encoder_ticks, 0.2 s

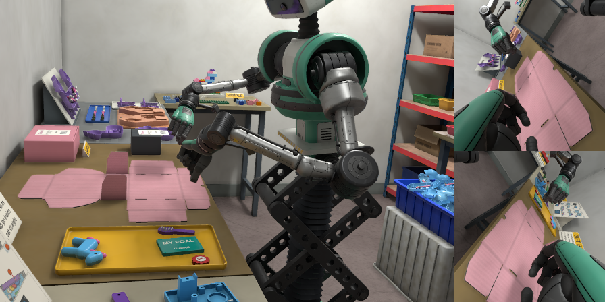R joints 6 70 -18 123 96 -46 -73, 403 -186 86, 36 14 -92, 0 99 15, 7, tips 18 31 106, 18 63 108, 6 43 74, -10 40 66, -21 39 60. L joints -1 40 2 123 80 -74 -74, 399 184 88, 35 -15 -92, 0 99 -16, 7, tips 18 -31 107, 18 -62 108, 6 -43 75, -10 -40 66, -21 -39 59. Torso joints 257. Base. Camera 545 1435 495, -18 -95 -25, -98 17 6
2120,2842,1845,3448,3142,1520,1217,7,18,31,106,18,63,108,6,43,74,-10,40,66,-21,39,60,2034,2508,2069,3451,2953,1209,1207,7,18,-31,107,18,-62,108,6,-43,75,-10,-40,66,-21,-39,59,257,0,0,2048

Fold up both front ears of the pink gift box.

2075,2825,1833,3414,3151,1542,1153,7,18,31,106,18,62,108,6,43,75,-10,40,66,-21,40,60,1987,2498,2065,3421,2946,1239,1153,8,18,-30,107,18,-62,108,6,-44,75,-10,-40,67,-21,-39,59,256,0,0,2048
